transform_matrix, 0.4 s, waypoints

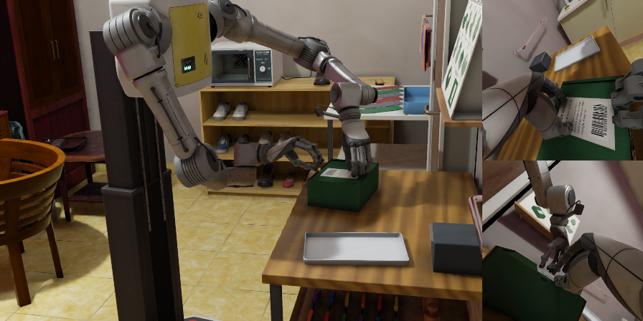R 435 158 107, 86 -4 -52, 52 -2 86, 13, tips 16 36 134, 25 65 136, 6 65 135, -11 66 131. L 549 158 98, 1 -2 -100, -59 80 -2, 42, tips 14 -22 134, 25 -80 135, 7 -80 135, -11 -83 132. Base. Camera 982 -1507 673, -41 86 -30, 91 42 -5
right matrix: 0.047 0.515 0.856 0.435 0.999 -0.024 -0.040 0.158 0.000 0.857 -0.516 0.107; gripper: 0.013; thumb: 0.016 0.036 0.134; index: 0.025 0.065 0.136; middle: 0.006 0.065 0.135; ring: -0.011 0.066 0.131
left matrix: -0.805 -0.593 0.006 0.549 -0.593 0.805 -0.017 0.158 0.005 -0.017 -1.000 0.098; gripper: 0.042; thumb: 0.014 -0.022 0.134; index: 0.025 -0.080 0.135; middle: 0.007 -0.080 0.135; ring: -0.011 -0.083 0.132
base: 0.000 0.000 0.000

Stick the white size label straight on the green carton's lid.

right matrix: 0.040 0.638 0.769 0.403 0.999 -0.025 -0.031 0.162 -0.001 0.770 -0.638 0.065; gripper: 0.014; thumb: 0.017 0.036 0.134; index: 0.025 0.066 0.136
left matrix: -0.805 -0.594 0.005 0.549 -0.594 0.804 -0.015 0.160 0.005 -0.015 -1.000 0.092; gripper: 0.044; thumb: 0.013 -0.022 0.134; index: 0.025 -0.081 0.135; middle: 0.007 -0.081 0.135
